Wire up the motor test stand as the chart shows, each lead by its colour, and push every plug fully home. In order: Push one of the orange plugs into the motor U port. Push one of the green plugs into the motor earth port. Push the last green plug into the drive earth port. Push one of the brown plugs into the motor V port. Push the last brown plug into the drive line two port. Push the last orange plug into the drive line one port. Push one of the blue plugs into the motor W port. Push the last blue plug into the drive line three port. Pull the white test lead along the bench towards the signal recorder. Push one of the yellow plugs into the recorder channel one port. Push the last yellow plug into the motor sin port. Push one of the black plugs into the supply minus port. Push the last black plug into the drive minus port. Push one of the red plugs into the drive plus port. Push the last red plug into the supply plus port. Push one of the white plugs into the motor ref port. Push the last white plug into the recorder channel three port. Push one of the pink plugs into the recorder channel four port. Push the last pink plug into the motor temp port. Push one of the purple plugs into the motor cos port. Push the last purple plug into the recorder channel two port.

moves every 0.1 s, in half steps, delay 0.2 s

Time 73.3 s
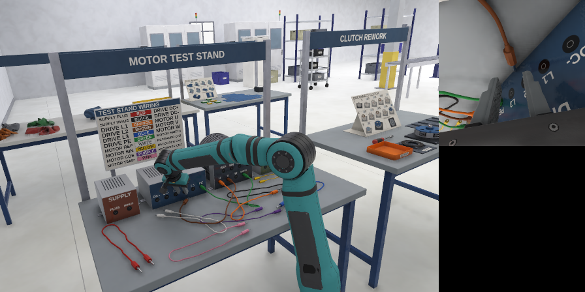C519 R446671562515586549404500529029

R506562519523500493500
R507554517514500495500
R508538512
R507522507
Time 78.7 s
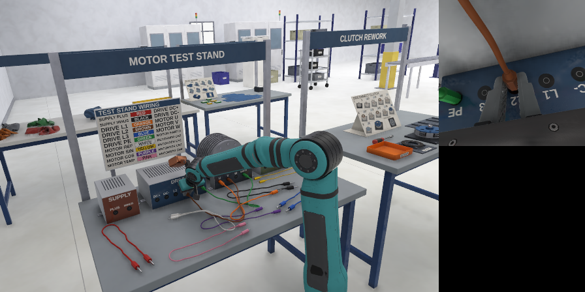C519 R449676570467577555414500449016

R491498516
R491498516
hold
hold
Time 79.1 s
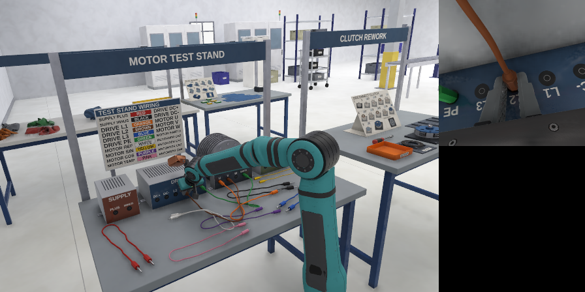C519 R448676572467577555414500449016

hold
hold
R497498505501500501490
R500498500500500500500
hold
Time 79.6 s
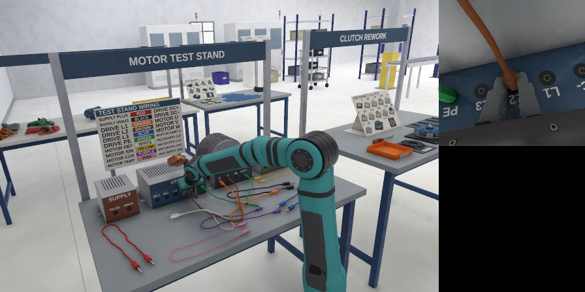C519 R448676572468577554414500449016

R500498500500500500511
hold
hold
R503496497
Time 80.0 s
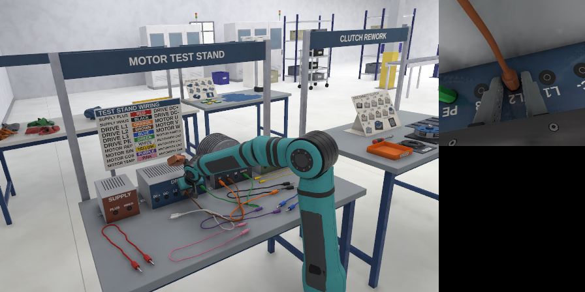C519 R448676573468578554414500449026

hold
hold
hold
hold
hold
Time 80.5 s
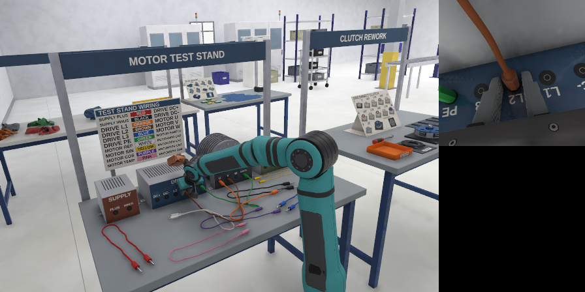C519 R448676572468578554414500449026

R508486491
R514472482500502500497
R534450472500506500500
R557438471499516499500
R592442480497532497500
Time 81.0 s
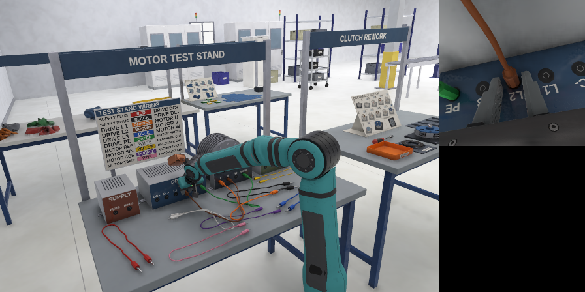C519 R449674571468578554414500449023

R621454494496550498500
R644472508495562497500
R659484516493570498500
R665492520493572498500
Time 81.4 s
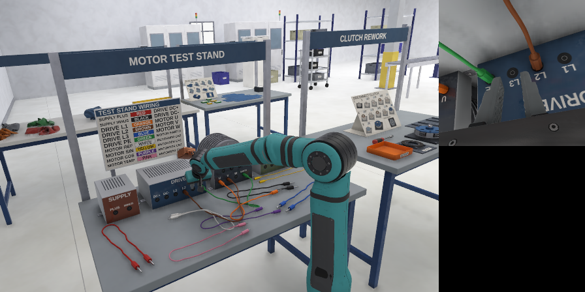C519 R463666568479579558406500466023

R669496518493574498500
R669498518493574498500
R669498518493576498500
R668498517494576500500
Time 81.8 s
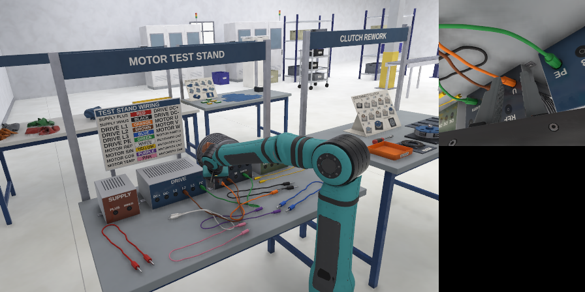C519 R490665571502581558400499505023

R668498517494574500500
R669498516493574501500
R668500514493574501500
R662510514494574502500
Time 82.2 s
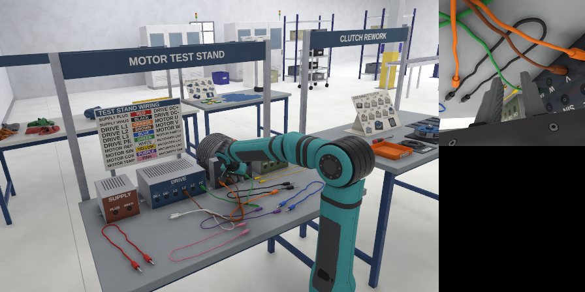C519 R517665574524584549411499545023

R651520513494570502500
R623528509496558501500
R590528505497544500500
R554520503499528499500
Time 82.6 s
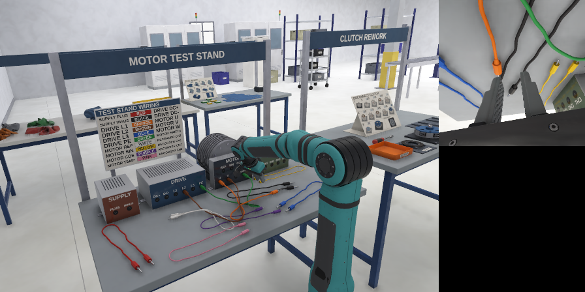C519 R542667576538586533436499577023

hold
hold
hold
R500498497500500500500
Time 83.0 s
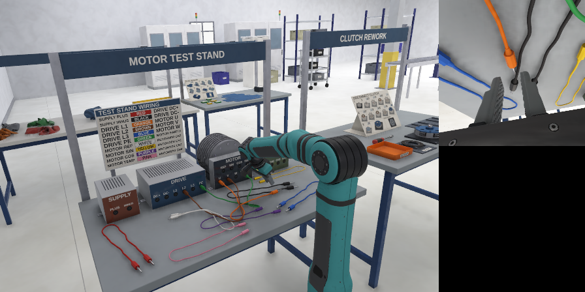C519 R551670577543587526449500586023

hold
R501506499
R507518502
R510538505500502500500
R514554506
R514562506
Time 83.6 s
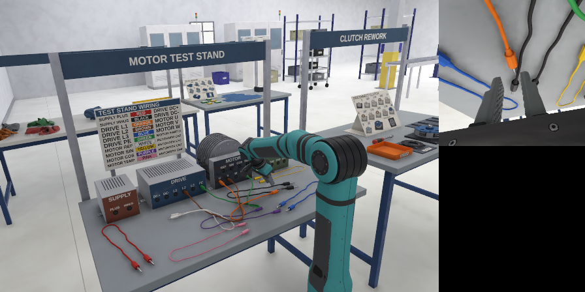C519 R551671577543586526449500586023

R512556505500502500500
R508540503500502500497
R504524502
R501510501
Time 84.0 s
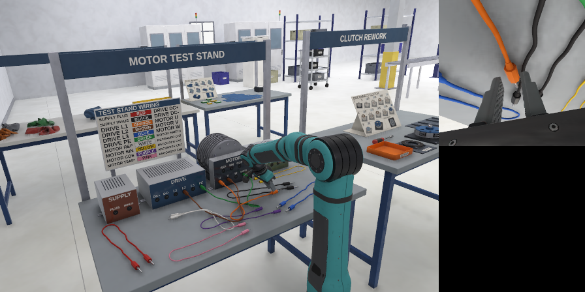C519 R553680578543587525450500586023

hold
hold
R499498499500498500480
hold
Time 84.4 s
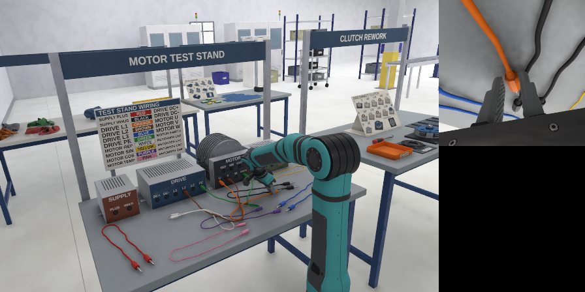C519 R554684579544587525450500587020

hold
R501498499
hold
hold
R500484497
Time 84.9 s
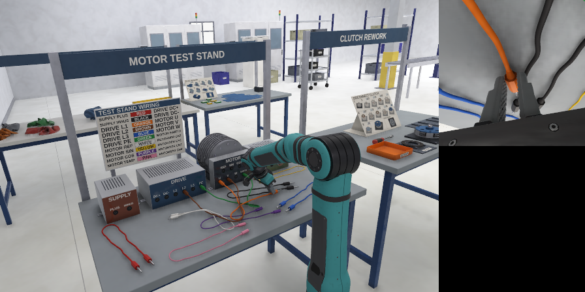C519 R554684579543587525450500586015

R497466497
R485434495503492500500
R465412491503480497500
R433406482504464496500
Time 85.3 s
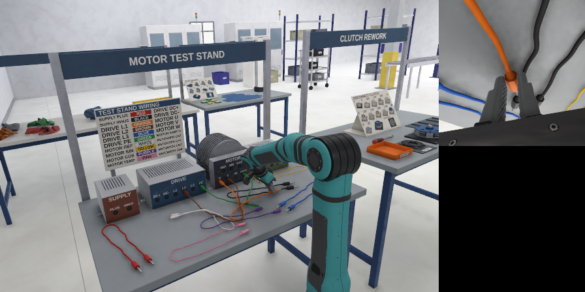C519 R554681579543587525449500586015

R402414474505450493500
R372442467507440493500
R352466460509436492500
R341486457509434495500
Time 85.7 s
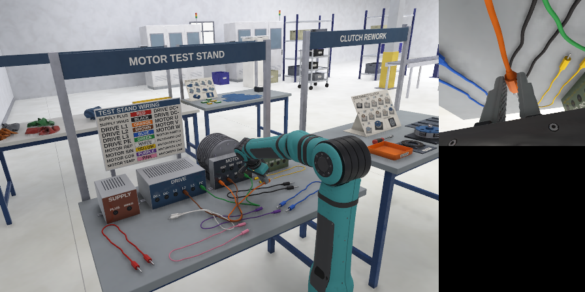C519 R542667576540585536433500574014

R365496462507446496500
R414498475506466500500
hold
hold
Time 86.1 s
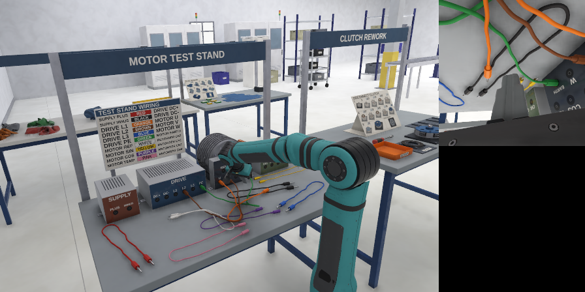C519 R521664571530581550413501550000

hold
hold
R517498504499508501528
R535498512497516500500
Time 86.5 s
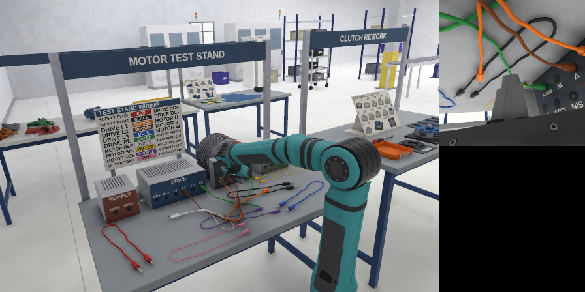C519 R516664569526581553410500544000

R568500525494532502500
R593504535491544505500
R608512540491554508500
R610522539491556508500
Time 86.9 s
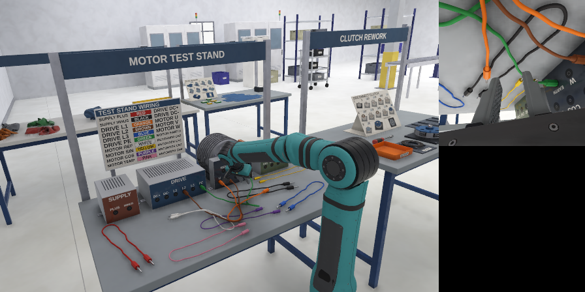C519 R522665572530582548416500554028

R592526531493548507500
R568526522496536504500
R540516512
R520508504499510499500
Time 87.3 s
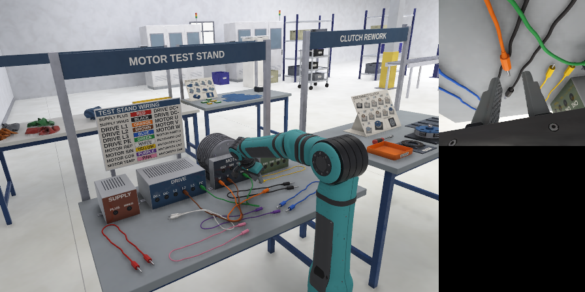C519 R539668578538586534434499576028

R507502499499504499500
hold
R501498499
hold
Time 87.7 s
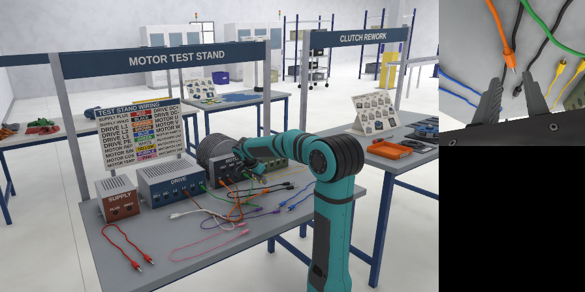C519 R542670579540586530440500580028

R504504502
R510518505
R519536510500498500500
R526556514
R526564514501496501500
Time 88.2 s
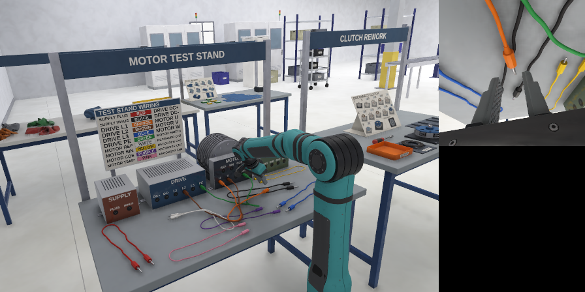C519 R543671580540586530440500580028

R519562512
R514550506
R507532505500500500500
R504518502
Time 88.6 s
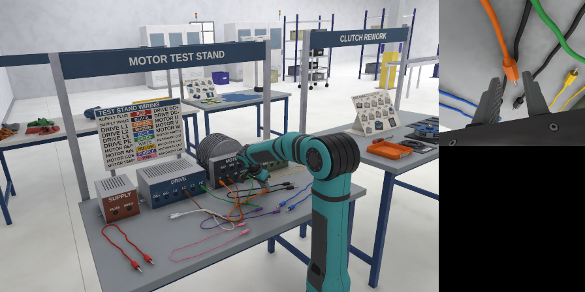C519 R547681582539587531438500579028

hold
hold
hold
R500498497500500500472
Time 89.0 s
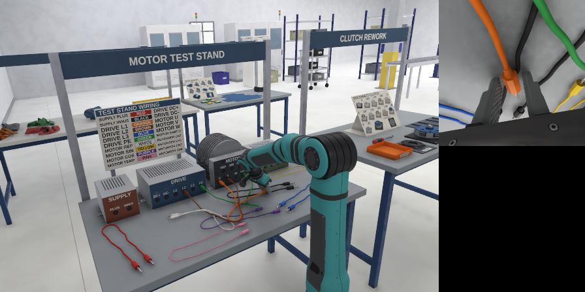C519 R548686583539587531438500579028

hold
hold
hold
hold
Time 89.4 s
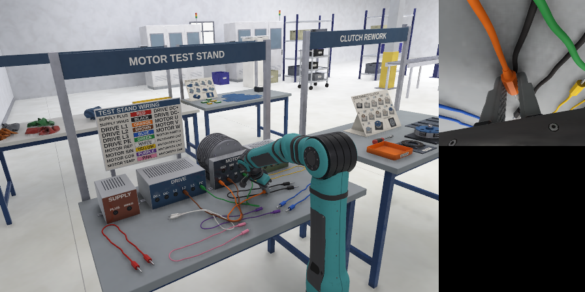C519 R548686583539587531438500579016

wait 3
R500498497
hold
hold
R499498499500500500510
R500496500501500499508
hold
hold
